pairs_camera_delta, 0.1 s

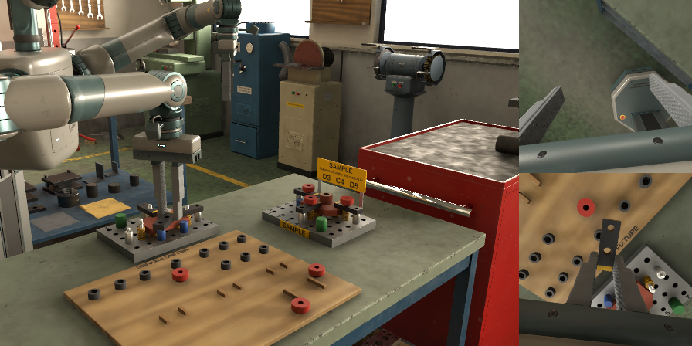R -187 83 1095, -1 95 30, -97 -8 24, 23. L -99 -252 1653, -1 95 31, -2 31 -95, 128. Base. Camera 540, 1 -95 -31

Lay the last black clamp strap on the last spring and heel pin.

R: position x=-25 y=-11 z=+36 rotation rx=+0.2 ry=+10.9 rz=+3.5 grip=-9 | L: position x=+0 y=+0 z=+1 rotation rx=-0.1 ry=+0.0 rz=+0.0 | base forward=+0 left=+0 turn_left=+0.0
